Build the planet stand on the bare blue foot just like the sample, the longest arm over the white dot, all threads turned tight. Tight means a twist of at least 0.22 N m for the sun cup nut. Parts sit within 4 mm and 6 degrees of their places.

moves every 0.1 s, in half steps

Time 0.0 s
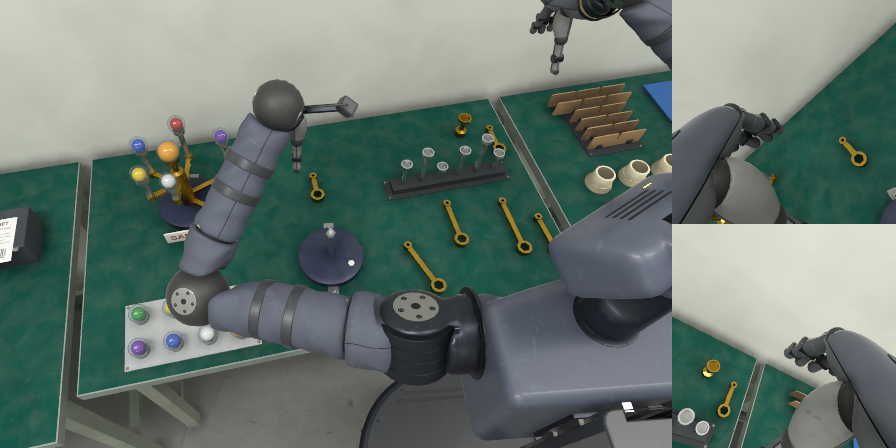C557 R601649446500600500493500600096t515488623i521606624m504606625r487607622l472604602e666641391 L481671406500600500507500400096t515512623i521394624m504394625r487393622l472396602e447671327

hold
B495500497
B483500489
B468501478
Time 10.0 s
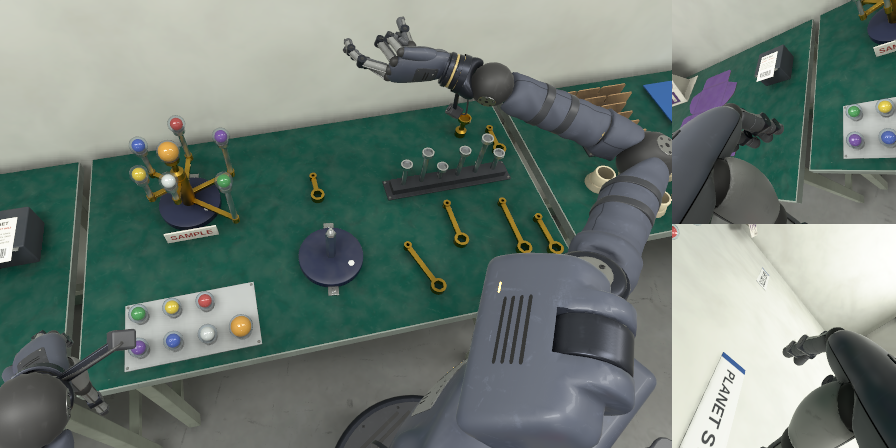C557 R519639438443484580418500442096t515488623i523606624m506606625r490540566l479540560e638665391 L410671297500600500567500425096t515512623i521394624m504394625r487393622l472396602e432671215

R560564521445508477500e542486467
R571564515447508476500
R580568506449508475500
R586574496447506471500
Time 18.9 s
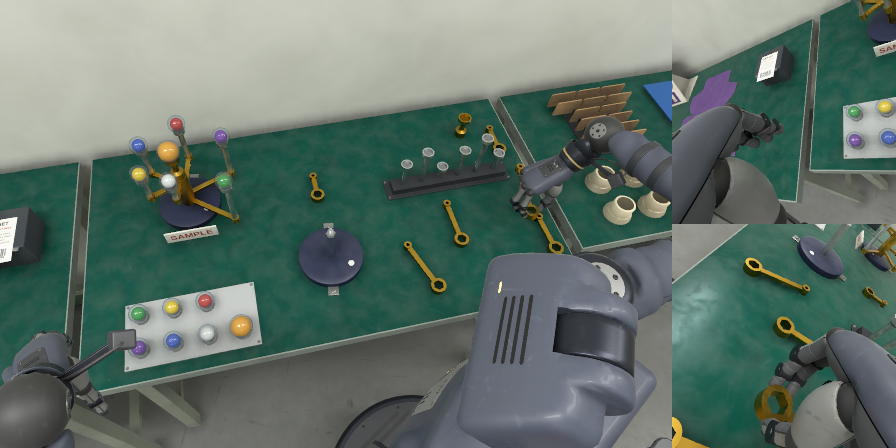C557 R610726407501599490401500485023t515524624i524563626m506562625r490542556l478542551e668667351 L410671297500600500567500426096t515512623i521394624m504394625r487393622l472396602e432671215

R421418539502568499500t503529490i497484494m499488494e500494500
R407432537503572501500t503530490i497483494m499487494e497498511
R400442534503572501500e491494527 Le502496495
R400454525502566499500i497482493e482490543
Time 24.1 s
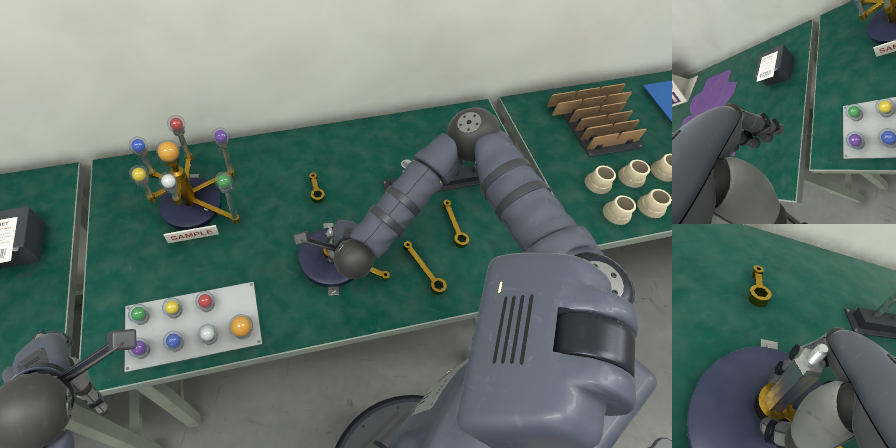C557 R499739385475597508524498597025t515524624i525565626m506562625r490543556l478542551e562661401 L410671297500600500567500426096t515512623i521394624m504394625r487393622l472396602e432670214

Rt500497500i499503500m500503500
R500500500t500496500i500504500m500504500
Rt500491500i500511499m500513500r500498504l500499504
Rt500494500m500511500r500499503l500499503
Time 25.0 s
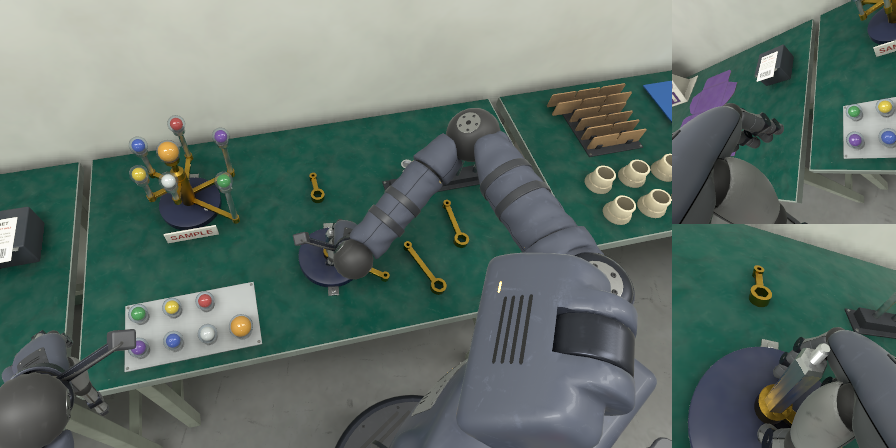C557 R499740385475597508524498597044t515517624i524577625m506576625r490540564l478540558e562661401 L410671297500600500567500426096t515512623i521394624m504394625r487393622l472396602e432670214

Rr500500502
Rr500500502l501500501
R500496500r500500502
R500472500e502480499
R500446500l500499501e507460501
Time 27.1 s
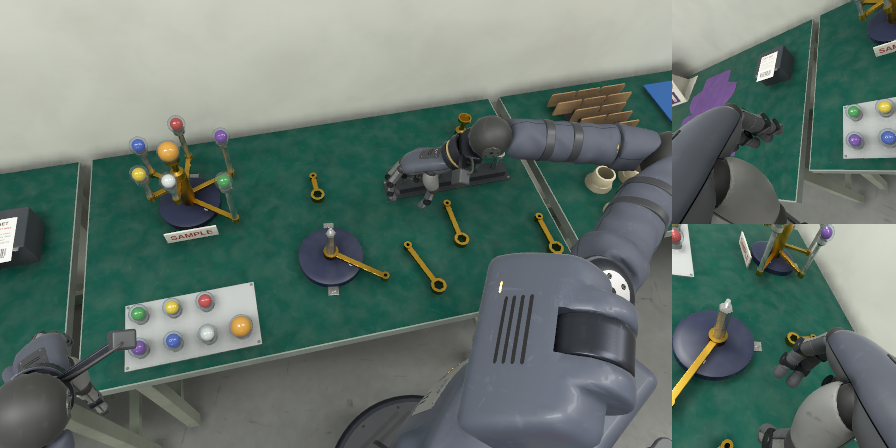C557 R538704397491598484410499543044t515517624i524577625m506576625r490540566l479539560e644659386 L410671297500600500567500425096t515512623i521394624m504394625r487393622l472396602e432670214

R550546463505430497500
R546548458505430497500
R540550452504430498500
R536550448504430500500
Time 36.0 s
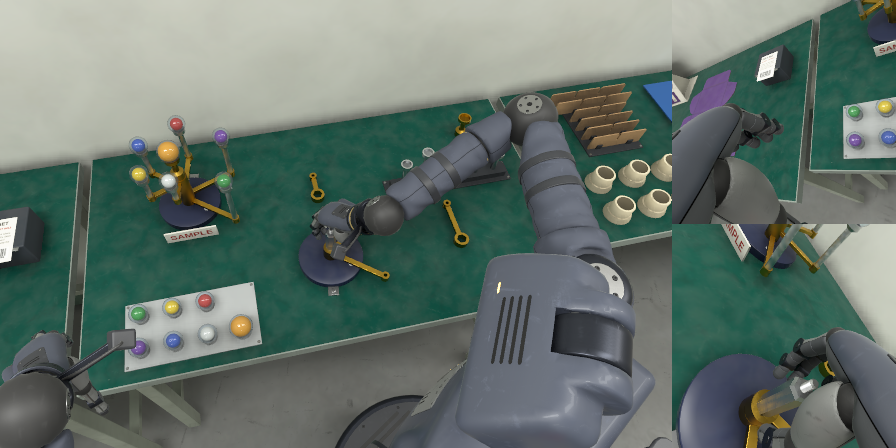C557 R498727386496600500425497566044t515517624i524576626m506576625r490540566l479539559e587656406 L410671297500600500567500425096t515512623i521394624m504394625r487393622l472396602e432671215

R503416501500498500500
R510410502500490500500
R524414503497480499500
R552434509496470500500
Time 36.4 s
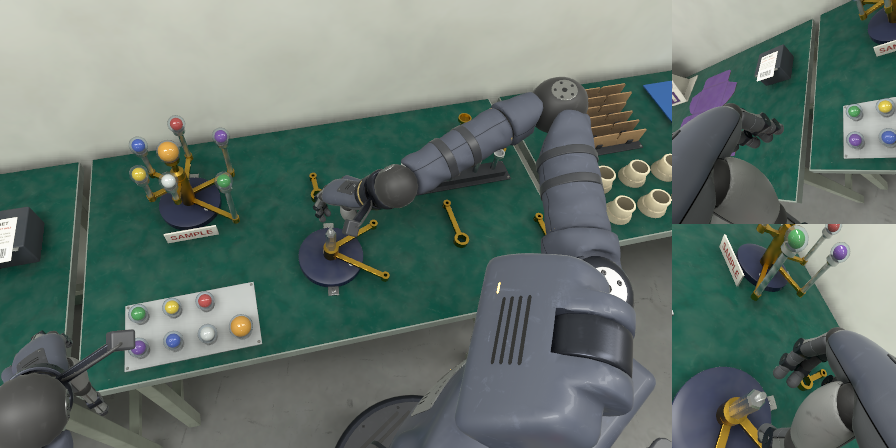C557 R502709386496600499418498558044t515517624i524576626m506576625r490540566l479539559e595646404 L410671297500600500567500426096t515512623i521394624m504394625r487393622l472396602e432670214

R579460513494460501500e627500479
R598490515492454502500e644522469
R608512518494450501500
R610528517493450499500
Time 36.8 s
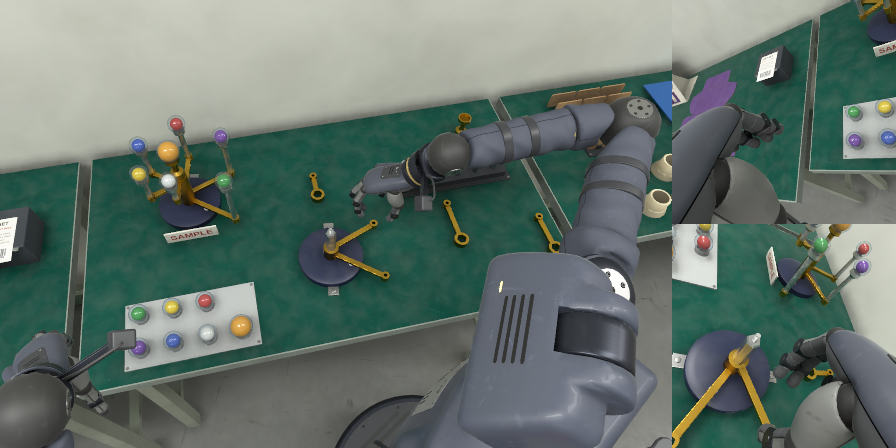C557 R521707389496600494405499531044t515517624i524576626m506576625r490540566l479539559e625651398 L410671297500600500567500425096t515512623i521394624m504394625r487393622l472396602e432670214

R608538516493452499500
R608546516497466499500
R610550517499482498500
R609554516
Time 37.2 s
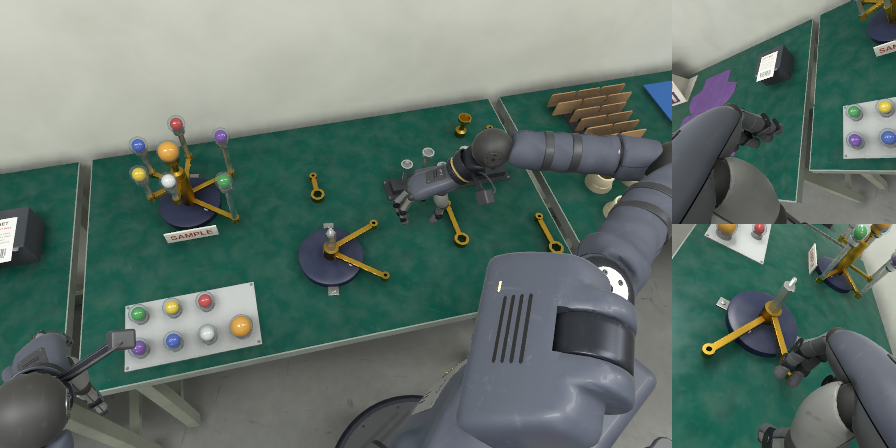C557 R548718393499599490400499506044t515517624i524576626m506576625r490540566l479539559e648662383 L410671297500600500567500426096t515512623i521394624m504394625r487393622l472396602e432670214

R607558515e570542417
R602562515e560536420
R595564514
R575558511
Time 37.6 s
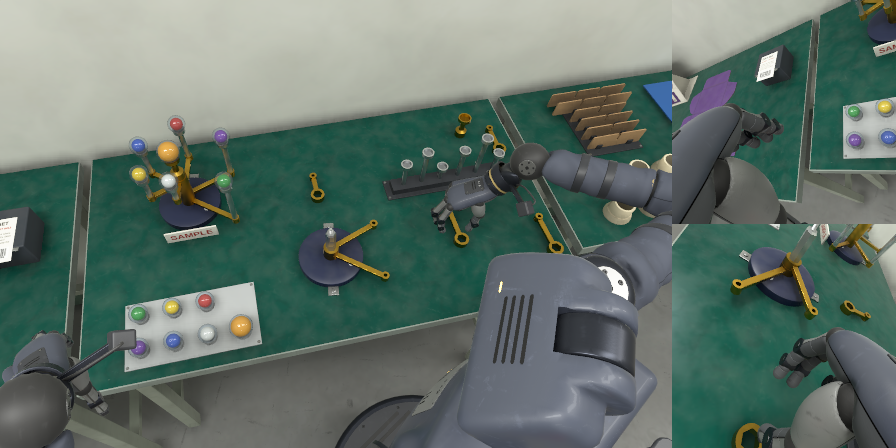C557 R570732396499599490400499506044t515517624i524576626m506576625r490540566l479539559e661669365 L410671297500600500567500425096t515512623i521394624m504394625r487393622l472396602e432670214

R548546506
R524528503
hold
hold
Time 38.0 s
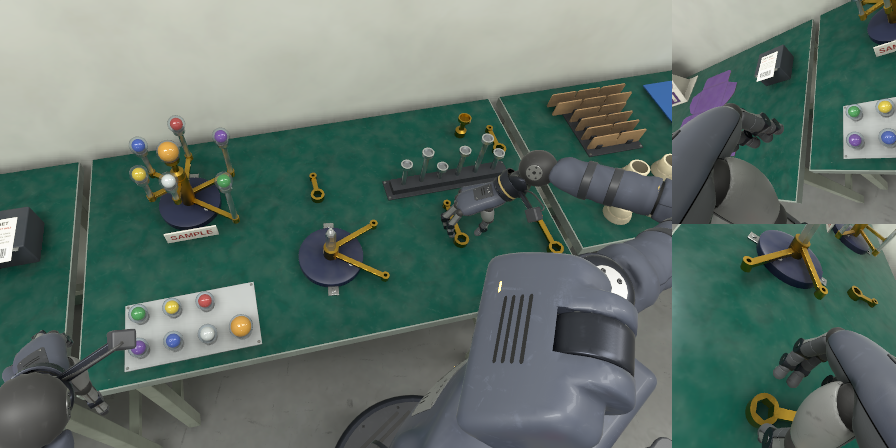C557 R575737397499599490400500506044t515517624i524576626m506576625r490540566l479539559e664670361 L410671297500600500567500426096t515512623i521394624m504394625r487393622l472396602e432670214

R500500500
hold
hold
R498518501
R498536501t500504500i500495500m501497501
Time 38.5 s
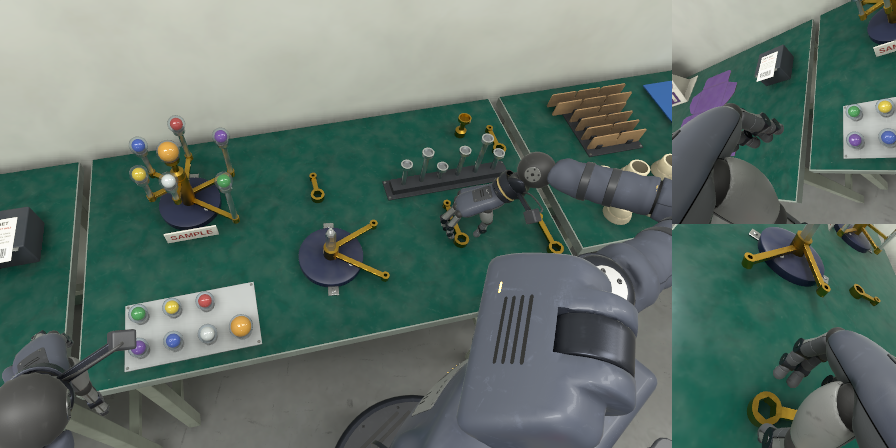C557 R575739397500599490400500505044t515518624i524576626m506576625r490540566l479539559e663670362 L410671297500600500567500425096t515512623i521394624m504394625r487393622l472396602e432670214

R500540500t500505500i500494500m501496501
R502534499i500494500m500495500
R502518499t500504500i500494500m500494500e493488513
R500504500t500504500i500494500m500494500e497492506
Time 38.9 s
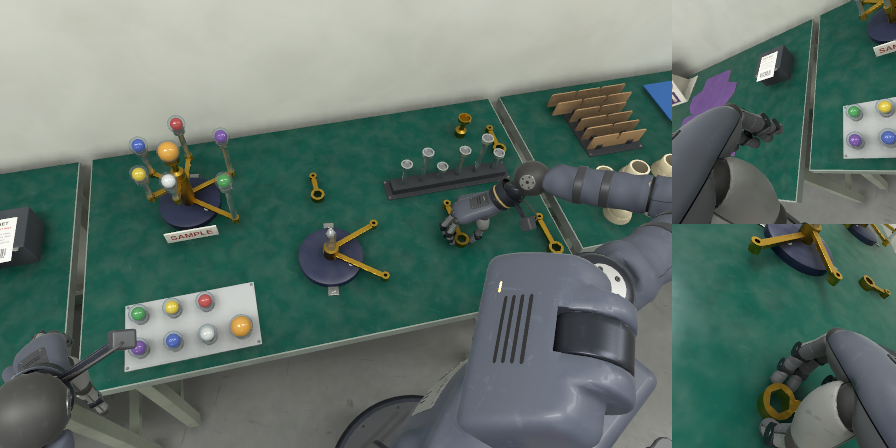C557 R575745397499599490400500505031t515523624i524568626m506570626r490540566l479539559e662668365 L410671297500600500567500426096t515512623i521394624m504394625r487393622l472396602e432670214

Rt500504500i500494500m500495500
R500500500t500499500i500499500m500494500
Rm500494500
Rt500507499i499495499m500497499
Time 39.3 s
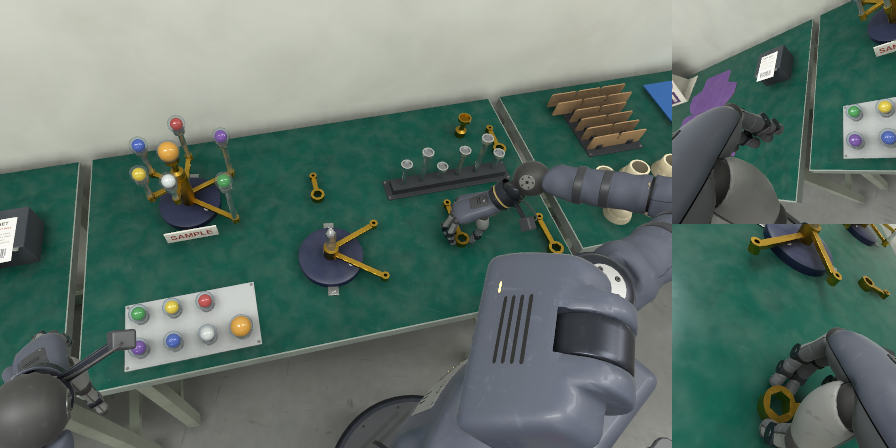C557 R575745397499599490400500505029t515522625i524566626m506565626r490540566l479539559e662668365 L410671297500600500567500425096t515512623i521394624m504394625r487393622l472396602e432670214

Rt501521495i498489497m500494497r500501498l500500498
Rt502522494i499489497m499494496r500500497l501500497
Rt502523493i499489496m499491496r500500497
Rt502523493i498488496m499489495r500500497l501501498
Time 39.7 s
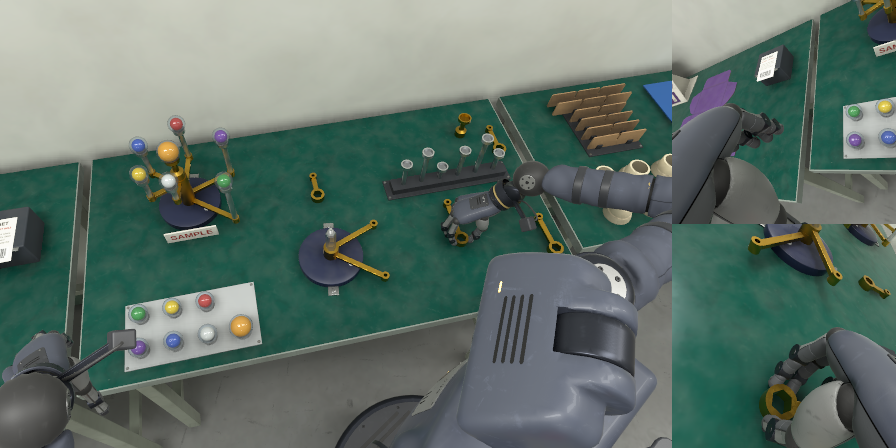C557 R575745397499599490400500505023t515526624i525563625m506565625r490540563l479539556e662668365 L410671297500600500567500426096t515512623i521394624m504394625r487393622l472396602e432670214

R500496500r500500497l501500498
R497480499r500500497l500500498
R487458497r500500497l500500498
R463436494
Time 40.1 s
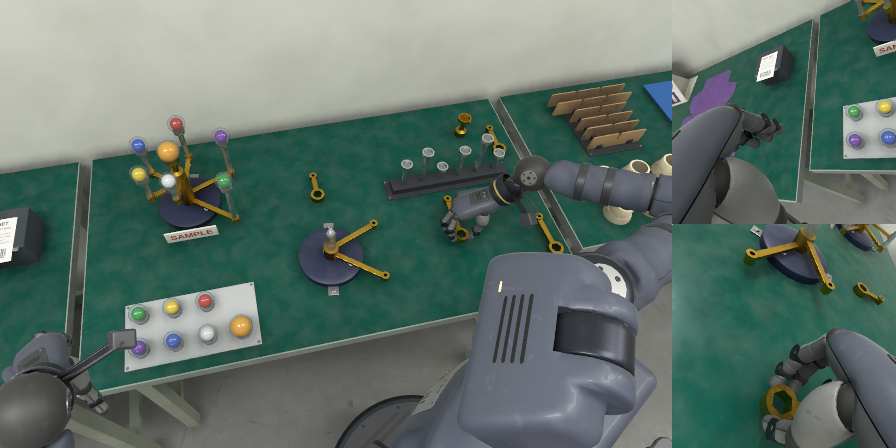C557 R574741396499599490400500505023t515526624i524563625m505565625r490540560l479540554e662668364 L410671297500600500567500426096t515512623i521394624m504394625r487393622l472396602e432670214

R439422491t502523492i498488496r500501497l500501498
R418420489t502525492i498487496m500488495
R406424488500502500500t503528490i498485495m500486494l500501498
R400430484500504500500t503531488i497484494m500485493r499501499
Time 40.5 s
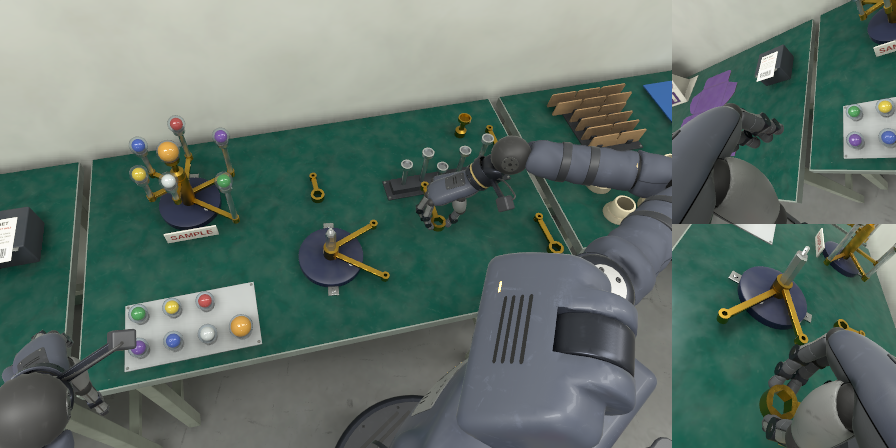C557 R554722394500600490400500506022t515527624i525563625m505565625r491541557l479541552e655665374 L410671297500600500567500426096t515512623i521394624m504394625r487393622l472396602e432670214

R397434484503508501500l500501499
R392442484503508501500r499502499
R388450484503508501500e404456575
R383460484503510501500
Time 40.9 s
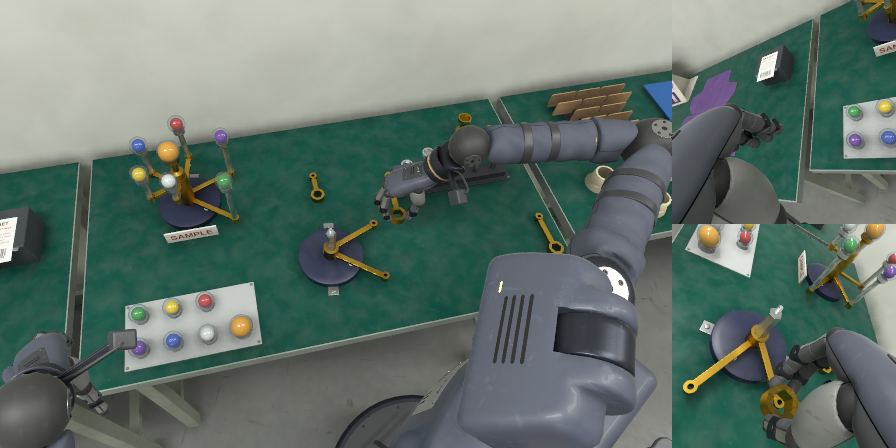C557 R530709390499600492401500512022t515527624i524563625m505565625r490543556l478542551e637657392 L410671297500600500567500426096t515512623i521394624m504394625r487393622l472396602e432670214

R381470483504510500500
R379484479503508501500
R384498481503508501500
R407516485e392484522
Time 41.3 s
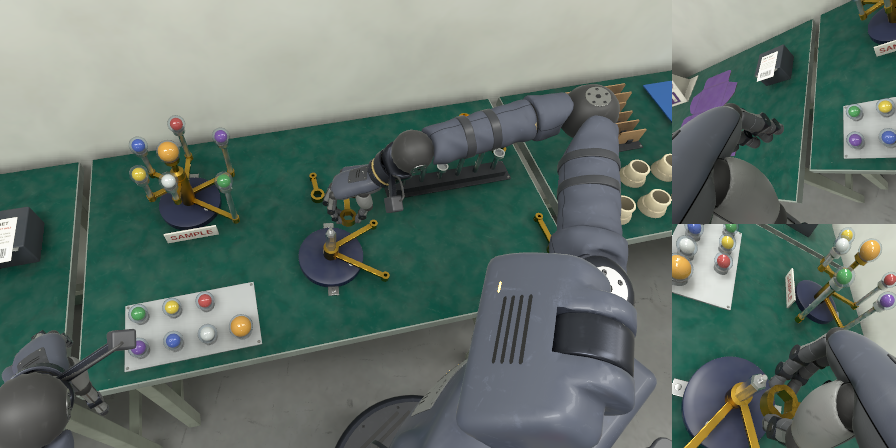C557 R504707386500600494402501518022t515527624i524563625m505565625r490543556l478542551e609649403 L410671297500600500567500426096t515512623i521394624m504394625r487393622l472396602e432670214

R434530489e428496513
R469538496501502502500e461510507
R494540501
R503524501
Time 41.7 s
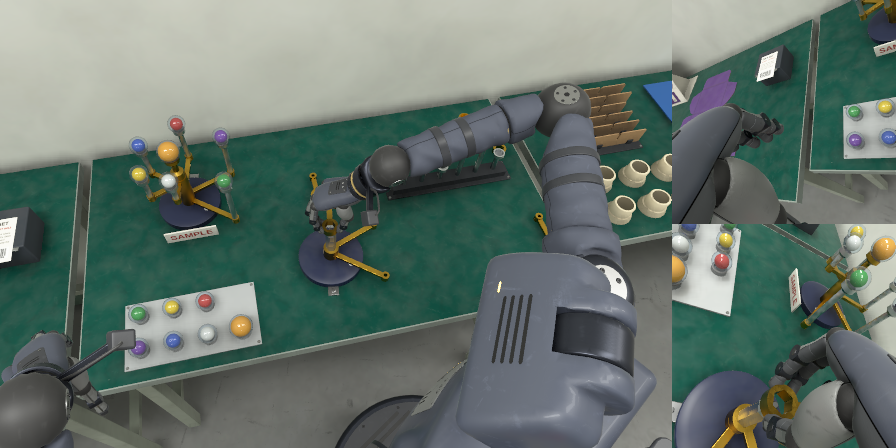C557 R497715385499600495402500519022t515527624i524563625m505565625r490543556l478542551e598650405 L410671297500600500567500425096t515512623i521394624m504394625r487393622l472396602e432670214

hold
R500500500
hold
hold
hold
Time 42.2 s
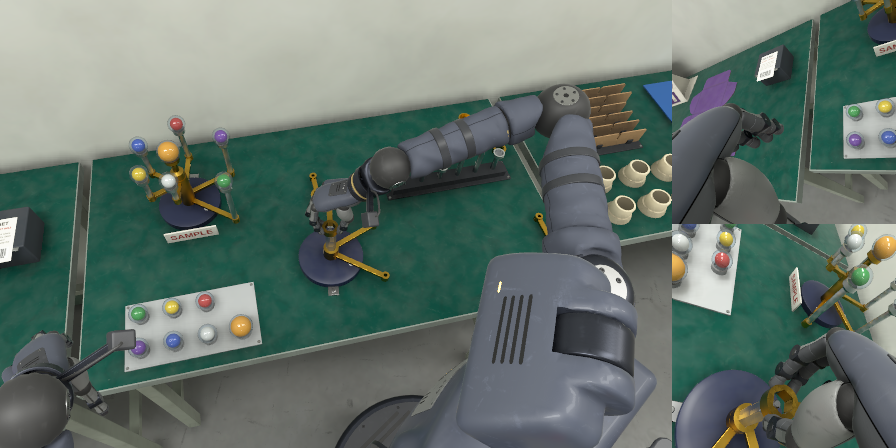C557 R497715385499600495402500519022t515527624i524563625m505565625r490543556l478542551e598651405 L410671297500600500567500425096t515512623i521394624m504394625r487393622l472396602e432670214

R502500499498498501500
R503502496498494501500
R501506497498494501500
R501508497498496501500
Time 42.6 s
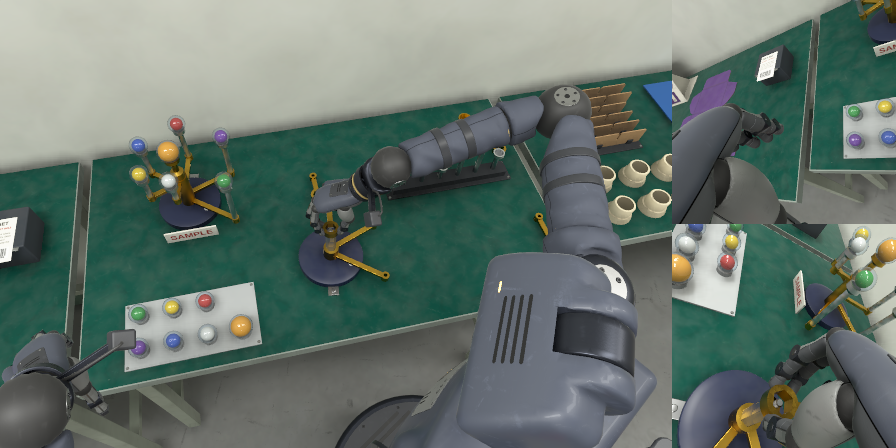C557 R497716385498600494401499516022t515527624i524563625m505565625r490543556l478542551e599651405 L410671297500600500567500426096t515512623i521394624m504394625r487393622l472396602e432670214

R501512497500498500500
R502514499
R500508500
R500502500
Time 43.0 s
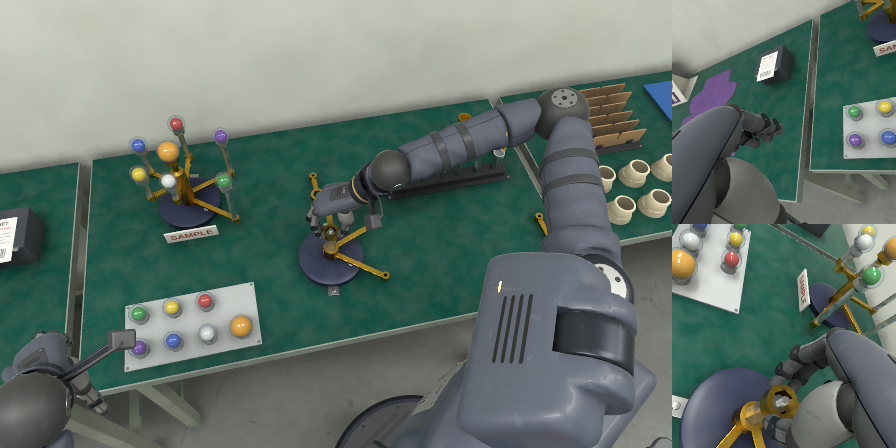C557 R498718385498600494401499515022t515527624i524563625m505565625r490543556l478542551e598653405 L410671297500600500567500426096t515512623i521394624m504394625r487393622l472396602e432670214

hold
hold
R500518500
R500538500
R500550500
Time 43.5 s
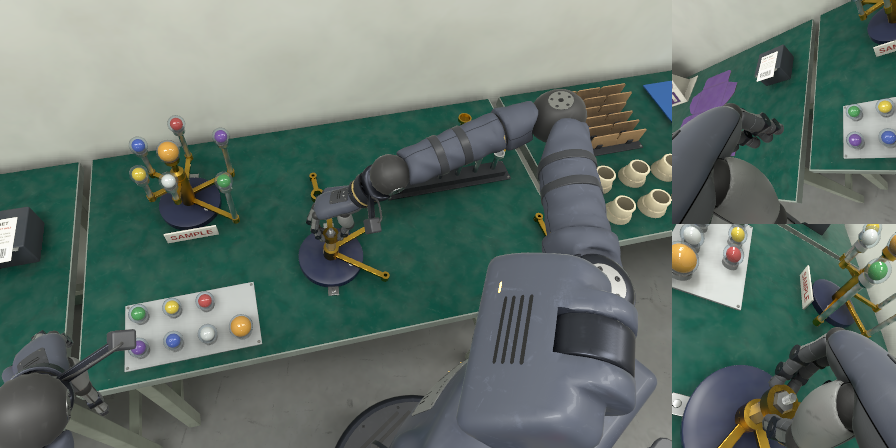C557 R497722385499600494401500515022t515527624i524563625m505565625r490543556l478542551e598655405 L410671297500600500567500426096t515512623i521394624m504394625r487393622l472396602e432670214

R500550500
R502540499e496514502
R502526499t502523493i498488496m500488495
Rt500508498i499496499m500496499
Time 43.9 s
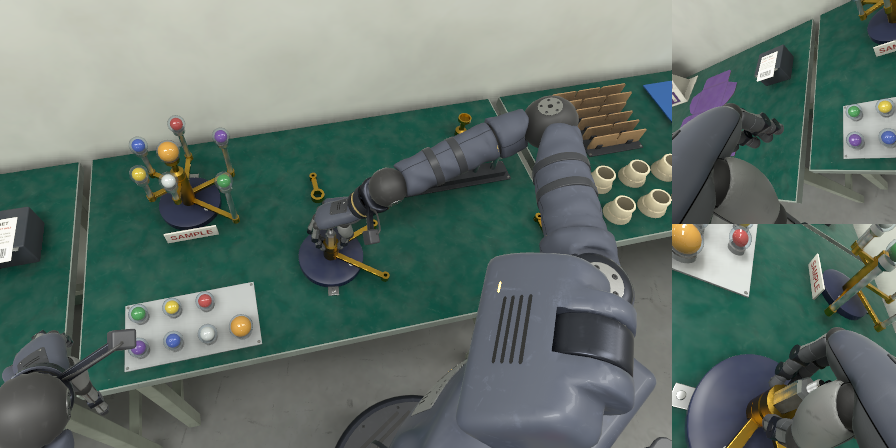C557 R498731385498600494401499515022t515527624i524563625m505565625r490543556l478542551e596659406 L410671297500600500567500425096t515512623i521394624m504394625r487393622l472396602e432670214

R500502500t500499500i500501500m500501500
Rt500498500i500502500m500502500
Rt500497500i500503500m500503500
Rt500497500i500504500m500504500
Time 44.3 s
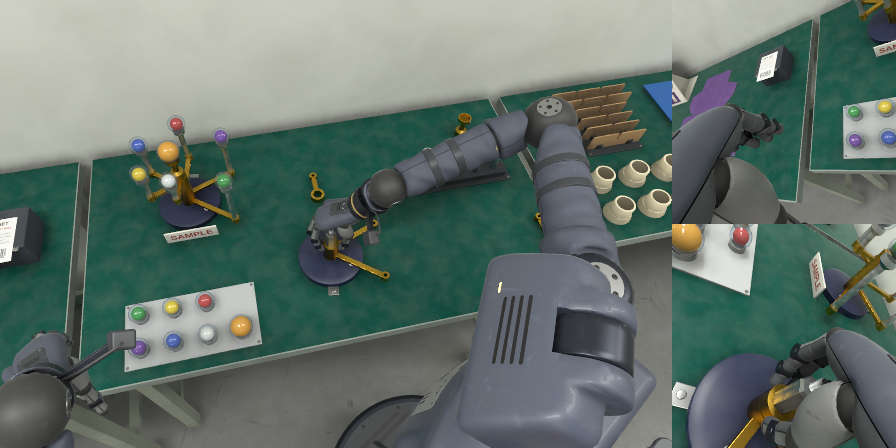C557 R498732385499600494401499515027t515524624i524565625m505568625r490543556l478542551e596659406 L410671297500600500567500425096t515512623i521394624m504394625r487393622l472396602e432670214

Rt500492500i500511500m501509500r500498504l500498504
Rm501507500r500499504l500499503
Rt500496500r500498507l501498505
Rl500500503
